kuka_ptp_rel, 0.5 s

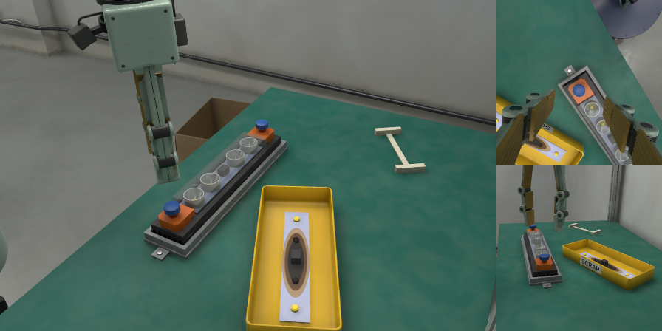R joints 69 27 136 0 17 153, 213 -483 182, 0 0 -100, 67 74 0, 80. Torso joints 166. Camera -242 -914 578, 70 42 -57, 49 -87 -4

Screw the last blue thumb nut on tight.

PTP_REL {A1 -0.01, A2 -0.86, A3 -0.05, A4 -0.01, A5 0.85, A6 0.02}
